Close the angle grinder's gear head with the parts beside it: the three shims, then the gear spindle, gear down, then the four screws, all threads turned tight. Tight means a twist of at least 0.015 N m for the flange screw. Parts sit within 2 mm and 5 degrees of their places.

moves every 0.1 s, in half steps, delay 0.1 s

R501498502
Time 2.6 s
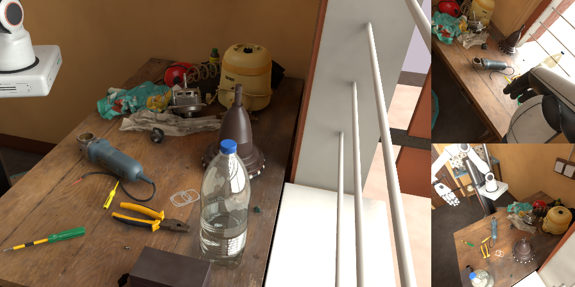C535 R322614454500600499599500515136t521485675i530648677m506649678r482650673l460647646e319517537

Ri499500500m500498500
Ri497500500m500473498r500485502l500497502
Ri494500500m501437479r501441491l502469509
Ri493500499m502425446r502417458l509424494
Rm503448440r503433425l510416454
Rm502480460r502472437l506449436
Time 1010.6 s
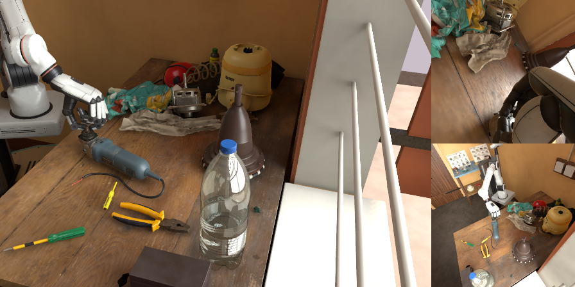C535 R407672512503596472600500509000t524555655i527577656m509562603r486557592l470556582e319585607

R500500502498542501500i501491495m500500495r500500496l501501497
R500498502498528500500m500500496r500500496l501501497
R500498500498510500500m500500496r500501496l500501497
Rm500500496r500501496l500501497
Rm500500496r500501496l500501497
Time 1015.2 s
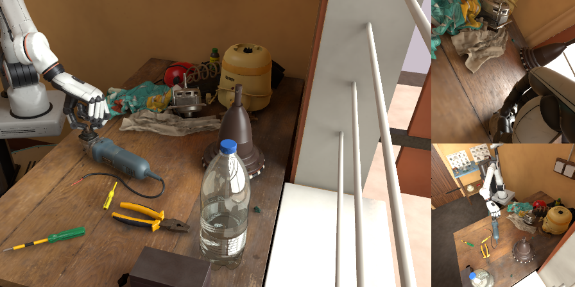C535 R407672512505596471598501520000t524554655i526579656m509561595r486557584l469558576e320586604

R500500500502474499500m500498505l501498505
Rt501500500m500500503r500501505l501498504
Rm500500503l501500503
Rm500501503
Rt500502500i500498500m500502504r500500501l500501503
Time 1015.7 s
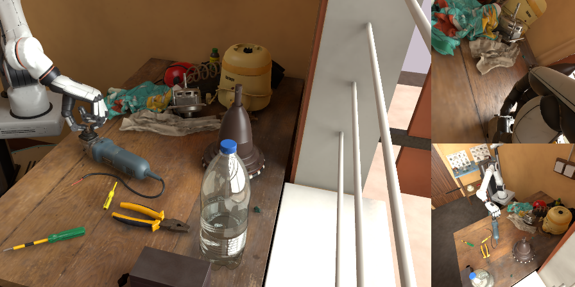C535 R407672512510596473594500535000t524554654i526580656m509560602r486557593l470555582e322587600

Rt500505500i500495500r500500501
R500498502500504500500l500500501
R500498502500520500500t499500500i500496500
R500500502500538500500t500502498i500498498m499500499r500500499
R500500502500546502500t501506496i501494496m500500496r500501496l501501497
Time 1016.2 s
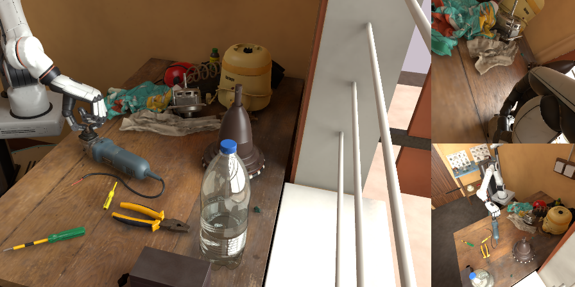C535 R407672512507596472597500525000t524555655i526577657m509562605r486557594l470555585e320586604

R500500502498546501500t502510494i502492494m500499495r500500496l501501496
R500498500498546500500t502510495i502491495m500500495r500500496
R500498502498544500500m500500495r500500496l501501496
R500498502496526499500t503511495m500500496r500500496
Rm500500496r500501496l500501497
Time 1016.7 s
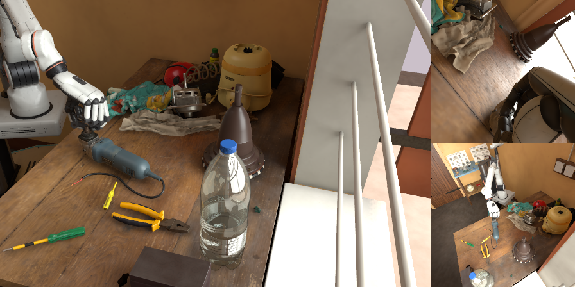C535 R406672512495596473599500484000t523556655i527577656m509562598r486557587l470557579e317584611

Rm500500496r500501496l500500497
Rt503507496i501494497m500500496r499501496l500501497
Rt502504497i500496498m500500496r499501496l500501497
Rm500501497l500501497
Rm500502498r500502498l500501498
